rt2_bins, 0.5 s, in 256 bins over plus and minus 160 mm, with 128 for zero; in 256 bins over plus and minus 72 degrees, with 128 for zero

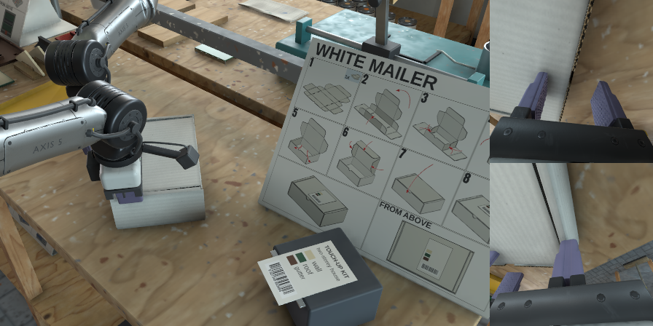R 399 -184 81, -5 17 -98, 28 -94 -18, 0. L 324 -60 75, 14 4 -99, -94 -30 -15, 60. Base. Camera 660 -738 604, -11 78 -62, 99 13 0

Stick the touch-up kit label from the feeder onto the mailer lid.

0 149 107 165 115 104 149 174 168 162 180 126 136 127 200 128 128 128
